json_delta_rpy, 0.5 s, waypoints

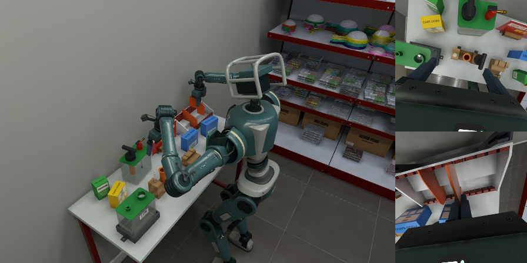R 517 -289 150, 1 0 -100, -1 -100 0, 3. L 324 361 323, 26 0 -97, 1 -100 0, 110. Base. Camera -365 1116 1170, 42 -68 -60, -84 -55 3

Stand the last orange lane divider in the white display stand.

{"right": {"position": {"x": 1.4, "y": 1.4, "z": -12.9}, "rotation": {"roll": 0.0, "pitch": 0.6, "yaw": 0.0}, "grip": 0.00}, "left": {"position": {"x": 0.1, "y": 0.0, "z": 0.0}}}
